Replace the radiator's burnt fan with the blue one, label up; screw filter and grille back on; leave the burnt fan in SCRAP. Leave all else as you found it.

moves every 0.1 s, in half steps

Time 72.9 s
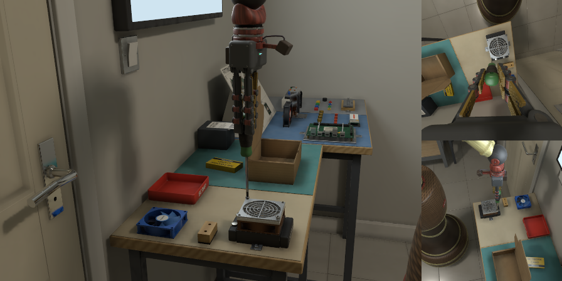C518 R521564478500600500463500407031e587435422

R502504501501384498500
R502504501501384498500
R504504500500384500500
R504504500500384500500
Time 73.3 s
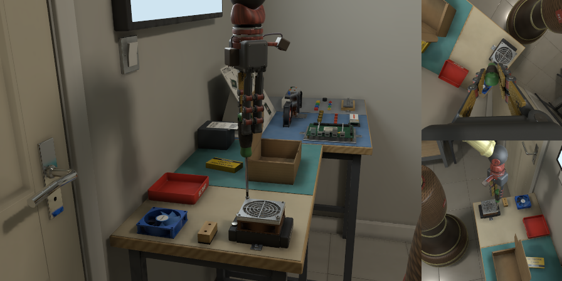C518 R521564478500600500544500410031e587435422

R503504499503384499500
R503504499503384499500
R503504499501384498500
R503504499501392498500
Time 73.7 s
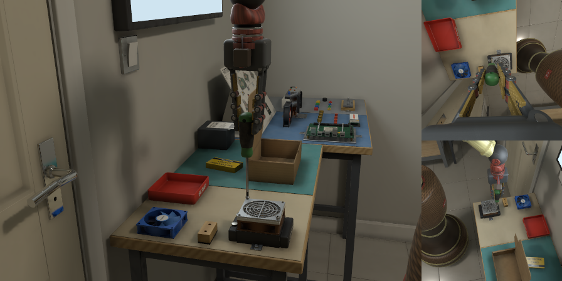C518 R521564478500600500593500463031e587435422

R503504499500432500500
R503504499502474501500
hold
Re489498510
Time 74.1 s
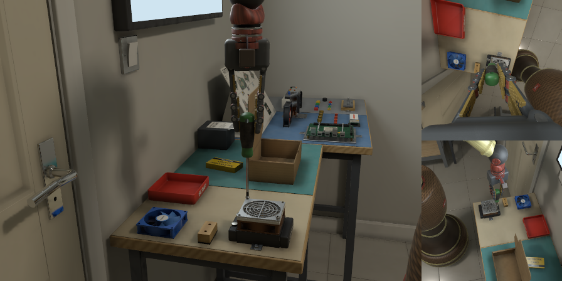C518 R520564478500600500600500492031e587435422

hold
R504504500500498500500
R504504500
hold
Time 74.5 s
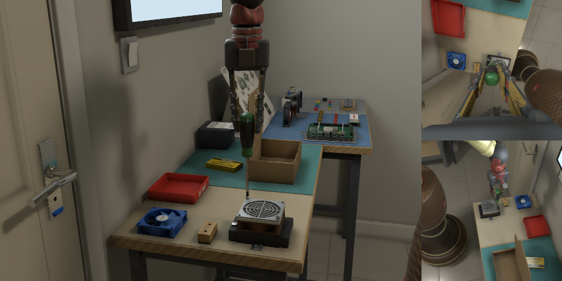C518 R520564478500600500600500492031e587435423

hold
R503494499
R504484500500508500500
R504482500500546500500
R505490498500588500500
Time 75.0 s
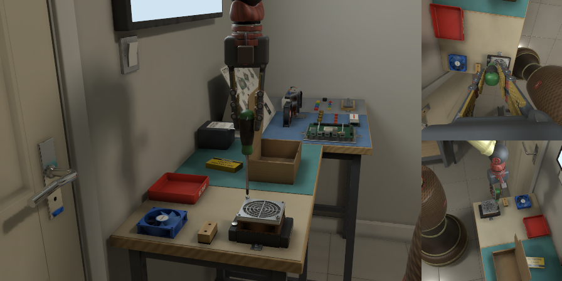C518 R520562478500600500598500478031e588434422

R505496498500608500500
R503498499499612502500
R502498501499614502500
R503498499500614500500
